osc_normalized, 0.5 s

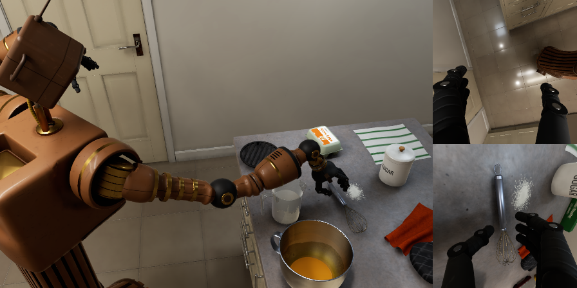R 708 -670 79, 33 -38 -86, 70 -51 50, 38, tips 0 -29 145, 23 27 146, 0 27 146, -23 27 146. L 423 379 356, 28 -23 -93, -89 -42 -17, 126, tips 0 76 145, 23 -74 147, 0 -74 147, -23 -74 147. Camera -360 -1019 1193, 58 51 -64, 62 -78 -5

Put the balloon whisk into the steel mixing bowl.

[0.047, -0.079, -0.203, -0.008, -0.006, -0.001, 0.40, 0.000, 0.000, 0.000, 0.000, 0.000, 0.000, 0.000, 0.000, 0.000, 0.000, 0.000, 0.000, 0.000, 0.000, 0.000, 0.000, 0.000, 0.000, -1.00, 0.000, 0.000, 0.000, 0.000, 0.000, 0.000, 0.000, 0.000, 0.000, 0.000, 0.000, 0.000]
